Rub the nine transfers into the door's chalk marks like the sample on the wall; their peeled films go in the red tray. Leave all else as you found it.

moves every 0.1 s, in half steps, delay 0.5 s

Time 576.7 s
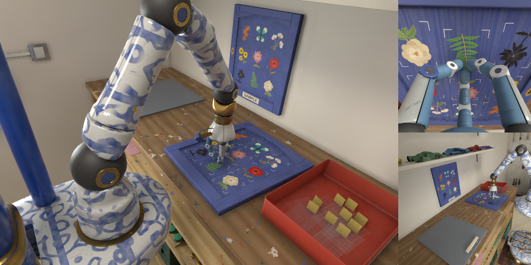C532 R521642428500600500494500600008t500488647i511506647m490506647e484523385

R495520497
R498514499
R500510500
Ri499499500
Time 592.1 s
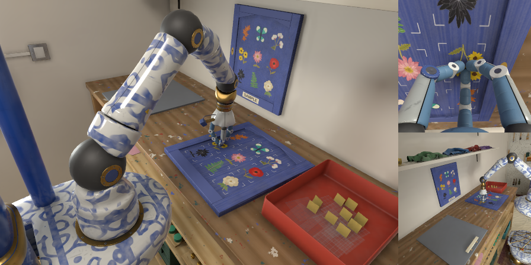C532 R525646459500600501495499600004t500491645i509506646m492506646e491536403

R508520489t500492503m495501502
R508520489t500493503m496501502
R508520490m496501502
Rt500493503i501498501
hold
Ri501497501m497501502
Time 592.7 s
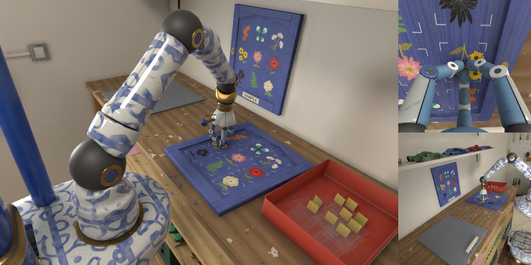C532 R526646458500600501495499600007t500489646i510507647m490505646e491536403

R504520493i501497501m497501502
R502512496
R498504499m496501502
R496496503t500494503
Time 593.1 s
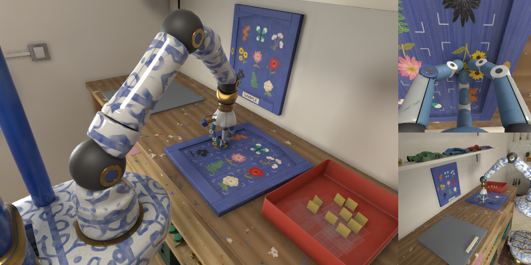C532 R526646458500600501495499600008t500489646i511507647m490505647e491536402

R493494505
R492496510t500500501i499501500m501500500
R492502511t500505498i499502499m503499498
R495510509
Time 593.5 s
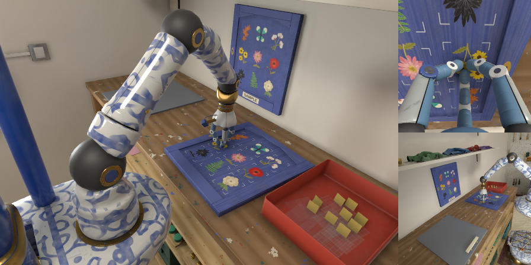C532 R526646458500600500495500600008t500488647i510505647m490506647e491536402

R498516504t500504498i499501499
R500518500t500502499
R500518500
R500518504
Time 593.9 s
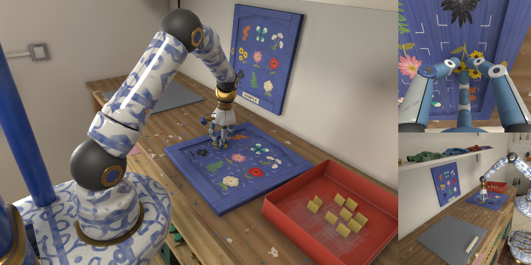C532 R525644459500600500495500600013t500483649i511505648m487506648e490536403

R497518505
R496518507
R494518506
R492516502
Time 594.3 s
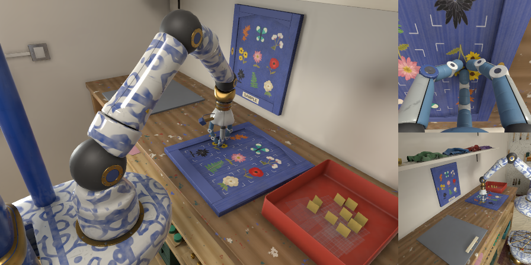C532 R524646459500600500495500600007t500489646i510506646m490505646e490537404

R492516498m500501501
R497516494t500500501i501500501
R502514492
R506514494i502500501m500501501
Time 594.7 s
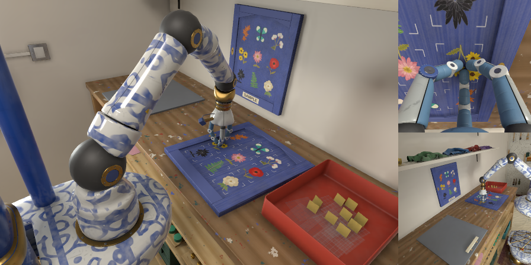C532 R524646460500600499495501600007t500488646i510506646m490505646e490537404

R510514499t500498501m500501501
R510514503t500497501i502500501
R505514507
R498512504
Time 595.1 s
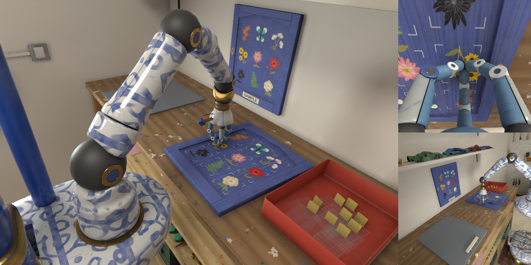C532 R524646459501600500495500600005t500490646i509506646m490506646e490536404

R494512499t500497501m497502501
Rt500497502
hold
Ri502502502m498502502
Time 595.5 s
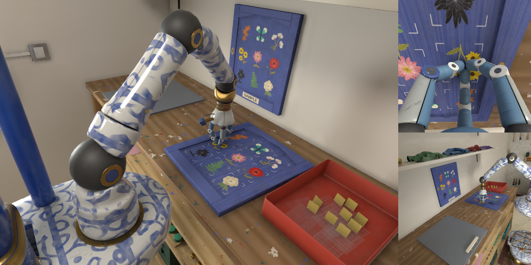C532 R525646460500600500495500600005t500490646i511505646m492505646e490537404

Rt500496502
R498510499i502502502
R496500498t500495502
R497490494499502502500i503503501m497502501
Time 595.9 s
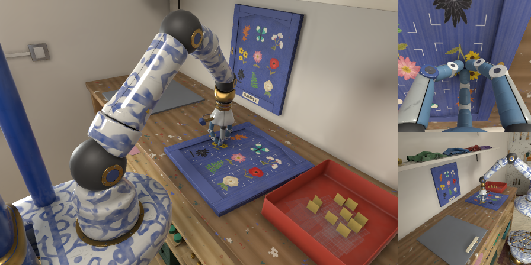C532 R524646460500600500495500600005t500490646i509505646m491506646e490537404

R494488481493512501500i502502500
R491492466487522502500t500502499i500500499m500499499
R488500459483526502500t500503499i499499499m502499499
R487504457483526502500
R489506458483526502500m501499500
R490506460486524501500e485494503
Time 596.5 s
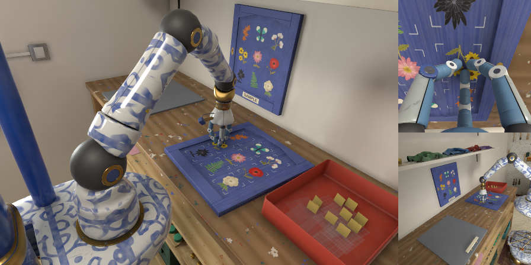C532 R524644459500600499496501600011t500485648i511507648m489507648e489535403

R493510476490514501500
R496512491
R500514500
R500514500500500500500
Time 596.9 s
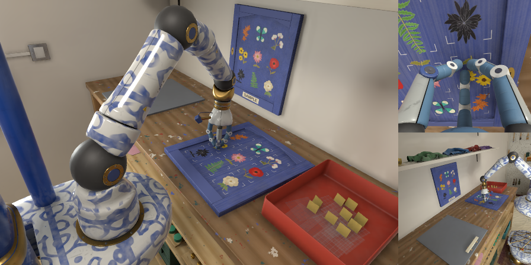C532 R521644450498599489515512598008t500488647i511506647m490506647e486534403

R499512502
R501512503i499500500
R502510505
R502510505i499502501m500503501
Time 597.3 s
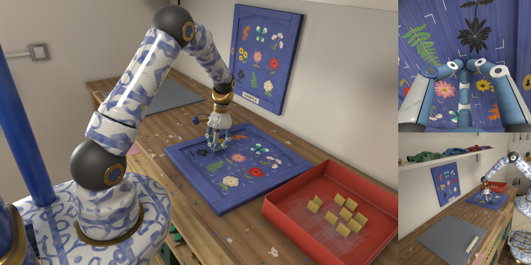C532 R520645446496598483523517596008t500488647i511506647m490506647e486535405

R503510506m499504501
R503508506m499506502
R503508506i501504502
R503506506i502505503m498506503
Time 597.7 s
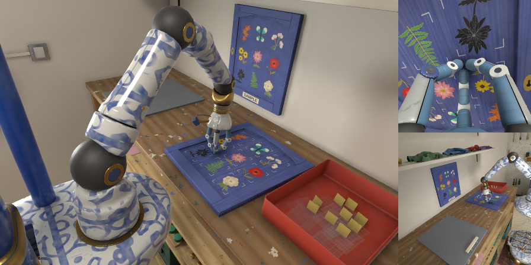C532 R520646446496599483523517596006t500488647i510504646m490503646e486535405

R502498505i502506503m497506503
R502490505503498499500i502507503m496507503
R504490518507488499500i502506502
R508494532513480498500i501500500m499499500
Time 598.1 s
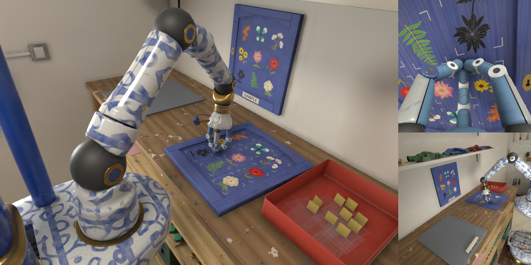C532 R521646447496598483523517596004t500488647i508503645m492503645e486536406

R511502542517474498500i500497499m501497499
R513504543517472498500m501496499
R512504541517474498500i499498499
R510506535514478499500
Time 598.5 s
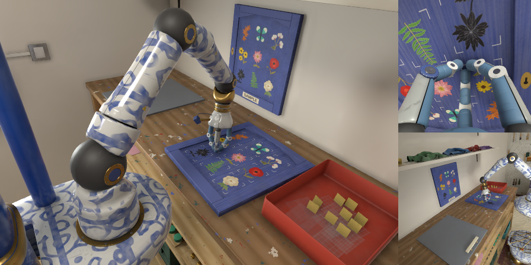C532 R521644448496599484522516596010t500488647i510508648m490509648e486535405

R506510522510486499500
R503514506
R500512496
R504508489
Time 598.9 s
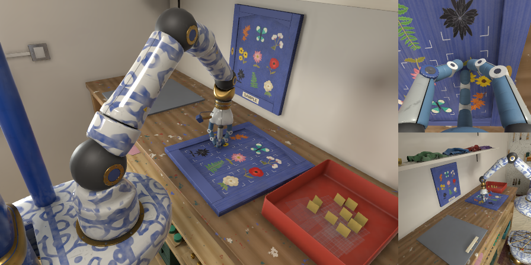C532 R524644457499600494503506600008t500488647i511506647m489507647e488536405

R506506485
R505506482t500499500
R504506484i501500500
R504506484m499500500
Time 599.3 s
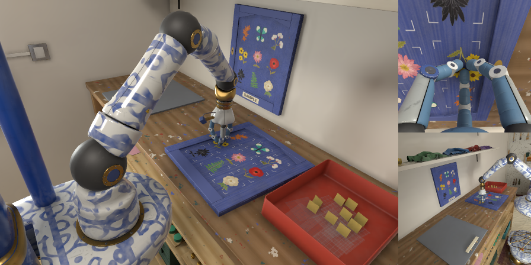C532 R525646461500600500495500600007t500489647i510506647m490506647e490537405

R504506489
Rt500498501
Ri501499500
hold
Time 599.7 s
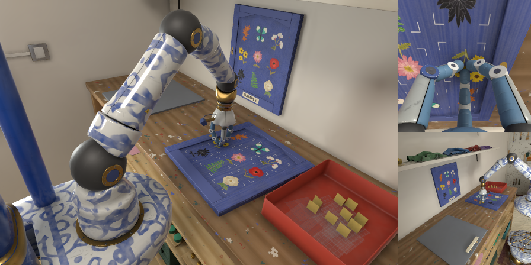C532 R526646458500600501495499600006t500489646i509506647m491506647e490536403

hold
R501510498
R499512497
R501512489m498500501
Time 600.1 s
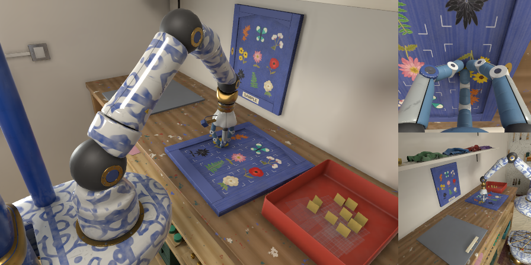C532 R526646457500600500495500600006t500489646i510505646m491506646e490536402

R505512482t500497502
R504512484i501500501
Rt500496502
R501512494t500495502m497499501
Rt500494502
R501510494
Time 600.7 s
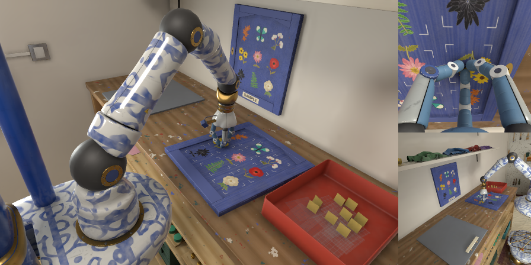C532 R527646455500600501495499600005t500491646i510506646m491506646e490535402

R500500496t500494503m497499502
R500492500m497499502
R495494527
R490500552t500502499m501500499
R492510544t500504498i499500500m502501499
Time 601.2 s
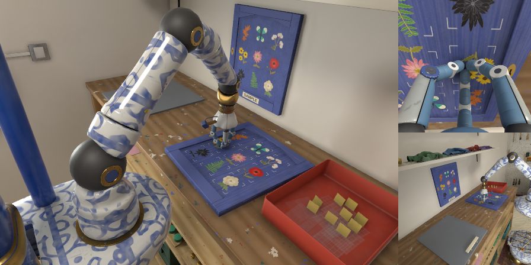C532 R527646455500600501495499600006t500490646i509506646m491506646e490535401

R498516517m502501499
R499516502
R498516499
R499518497t500501500
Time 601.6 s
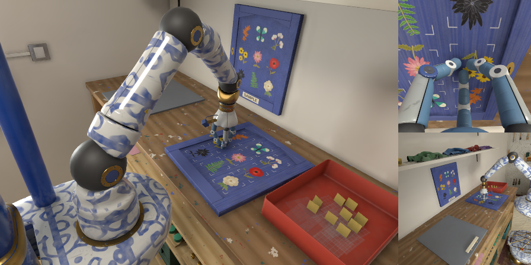C532 R526645460500600500495500600011t500485648i511506647m488505648e490537404

R500518496
R502518492
R502518488
R504516484i501500500
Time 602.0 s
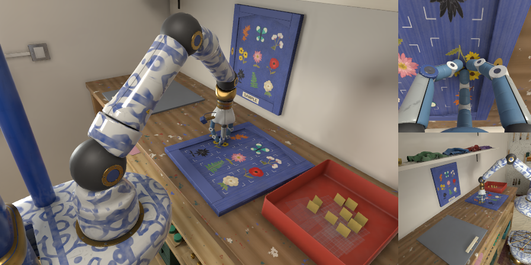C532 R525646462500600500495500600007t500488647i510506647m490505647e490538406

R505516482t500498501
Ri502499501m499498501
Rt500496502
Rt500495502i503498501m497498501
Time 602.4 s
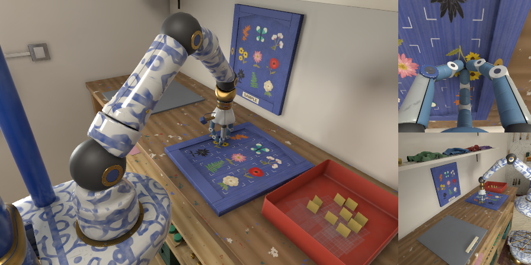C532 R525646462500600501495499600006t500490646i509506646m490506646e490538405

Rm496497501
R502512492t500494503i503498502m495497502
R502500492i504498502m495498502
R504490493498504499500t500494503
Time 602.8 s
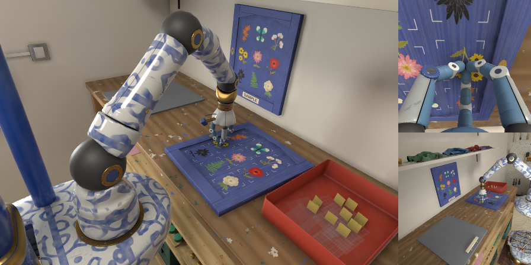C532 R526646460500600501495499600004t500491645i509507646m493507646e490537404

R508488498499514497500t500495502i502499501m498501501
R515492501501526494500t500501500i499501500m501502500
R521498503501534494500t500503498i498501499
R522500501502536492500m502501499
R521502500502536492500t500502499
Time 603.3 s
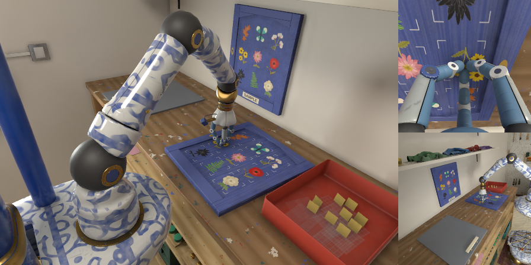C532 R526645459500600500496500600009t500487647i511505647m489504647e490537403

R520502502502536492500
R521504503500536491500
R522504501500536491500
R520504502502534492500
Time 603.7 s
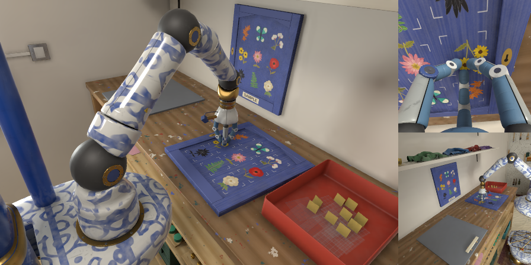C532 R530643459504600500515499599009t500487647i511506647m489506647e488536405

R521502503502534492500
R521502503502534492500
R520504502501532494500
R512510500500522496500
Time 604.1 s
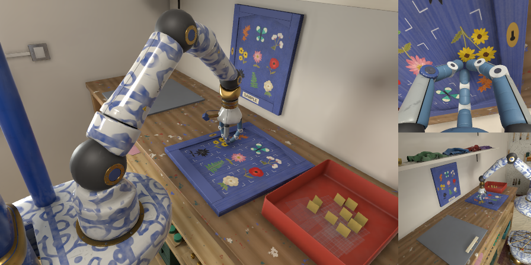C532 R534644460510599500539496592007t500489647i510506647m490506646e486537407

R504516500
R500518500
R500516500
R498514499
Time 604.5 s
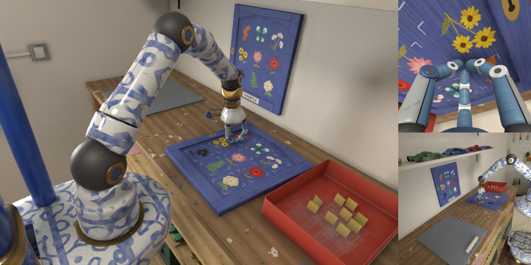C532 R539643460516599498561492579007t500489647i510506646m490506646e485539410

R497514501
R496512500t500498501
R495512502t500497502
R493512501t500496502i502499501
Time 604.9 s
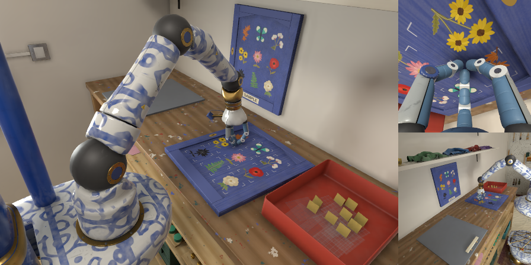C532 R540645460517599497566491575006t500490646i510506646m490506646e485540412

R493512501t500495502
R493512501t500494503i503499502
R493510501t500493503i504499502
R494500499i505499502
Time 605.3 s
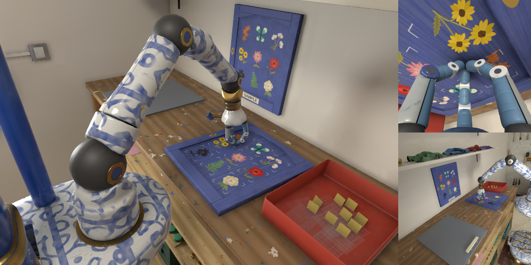C532 R539646460517598497566491575004t500491645i508506646m490506646e484540412

R496492498499498502500t500492504
R494488499498486504500i505499502
R489488499499472506500t500499500i501500500
R488494498499466506500t500503498i499500499
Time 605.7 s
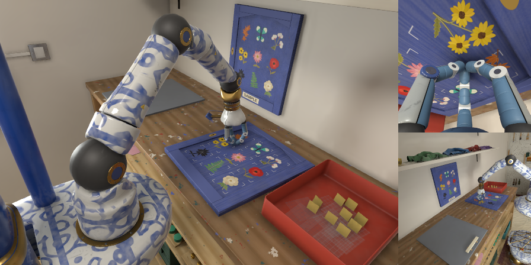C532 R539646460517598497566491575003t500492645i507506646m490506646e484540412

R487498499499464506500t500504498i498500499
R487500499500464509500
R485500499500464509500
R485500499498464508500
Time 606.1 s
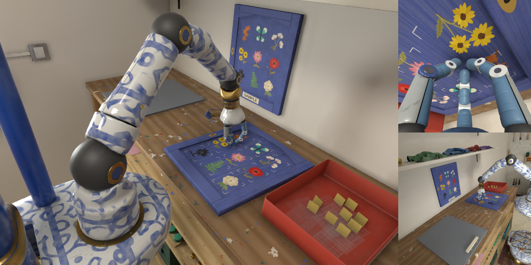C532 R537644460516599497561493579011t500484649i512505648m490506646e484538410

R485500499498464508500
R484502500498464508500
R485500499500466509500
R485500499500466509500
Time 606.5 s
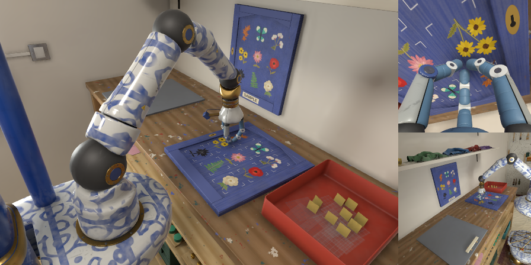C532 R534643460510600500536496593007t500488647i511505647m490506646e487537406

R487500499498466508500
R493502501500478504500
R497502501
hold
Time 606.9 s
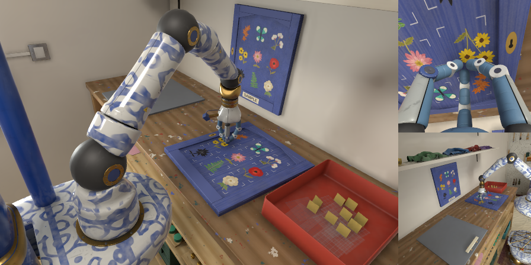C532 R531642460505600500514499599007t500488647i510505647m490506646e489536404

hold
R502504508507488504500
R504504518515474506500
R505502521521468507500
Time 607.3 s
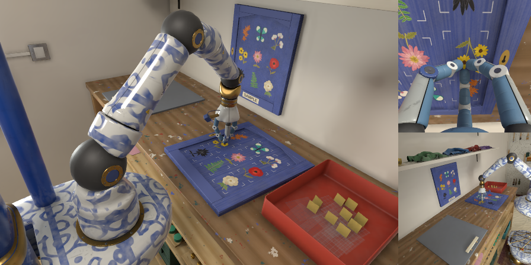C532 R529642460500600500495500600007t500488647i510505647m490506646e491537403

R505502521523466508500
R505502521523466508500
R506504522520468509500
R505504521520468509500
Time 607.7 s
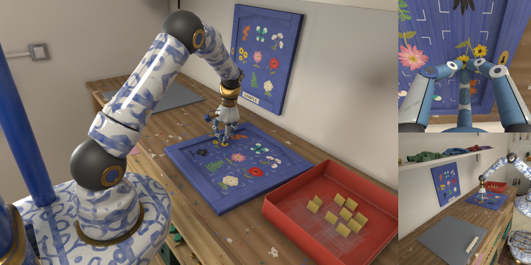C532 R529642461498600504489496599007t500488647i510505647m490506646e493537401

R505504521523468508500
R505502521523468508500
R506504522520468509500
R506504522520468509500
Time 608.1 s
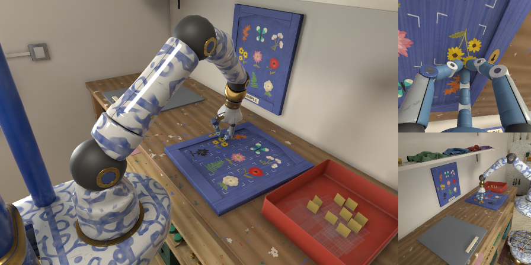C532 R529643467488598518464479591007t500488647i510505647m490506646e500540396

R505504521521470507500
R504502514516480504500
hold
R500502500
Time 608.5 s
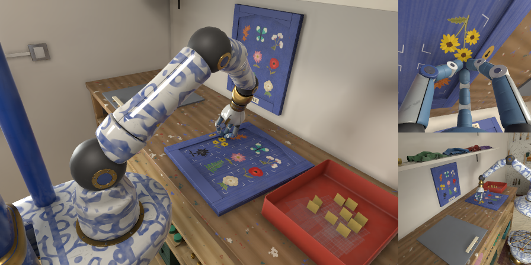C532 R530643471477593528446463576007t500488647i510505647m490506646e509546392

hold
hold
R500506500
R500508500
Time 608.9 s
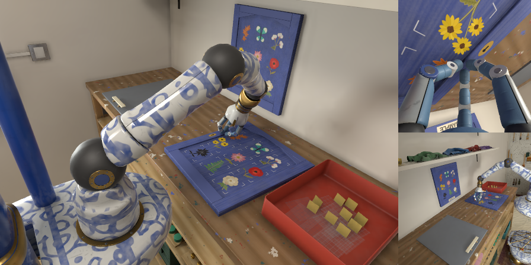C532 R531643474469589534437454563007t500488647i510505647m490506646e514552390

R500512500
R500514500
R498510499
R496506498
